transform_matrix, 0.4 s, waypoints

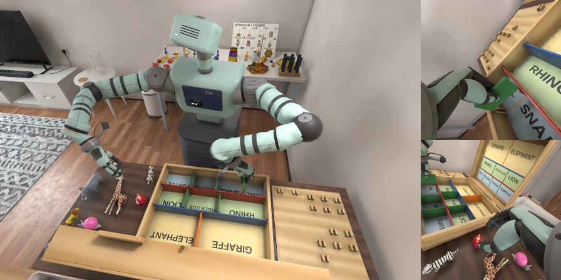R 515 -219 200, -27 34 -90, 77 63 0, 34, tips 13 16 104, 20 62 105, 6 63 105. L 380 259 113, -5 2 -100, 17 -98 -3, 1, tips 13 -32 106, 20 -45 106, 5 -46 106. Base. Camera 854 257 818, -67 -20 -71, -28 96 -1
right matrix: -0.573 0.773 -0.274 0.515 0.694 0.635 0.340 -0.219 0.436 0.004 -0.900 0.200; gripper: 0.034; thumb: 0.013 0.016 0.104; index: 0.020 0.062 0.105; middle: 0.006 0.063 0.105
left matrix: 0.984 0.174 -0.049 0.380 0.175 -0.984 0.024 0.259 -0.044 -0.032 -0.999 0.113; gripper: 0.001; thumb: 0.013 -0.032 0.106; index: 0.020 -0.045 0.106; middle: 0.005 -0.046 0.106
base: 0.000 0.000 0.000

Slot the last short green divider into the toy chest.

right middle: 0.006 0.062 0.105
left matrix: 0.984 0.174 -0.048 0.378 0.175 -0.984 0.024 0.259 -0.043 -0.032 -0.999 0.107; gripper: 0.000; thumb: 0.016 -0.046 0.101; index: 0.018 -0.037 0.104; middle: 0.005 -0.041 0.103
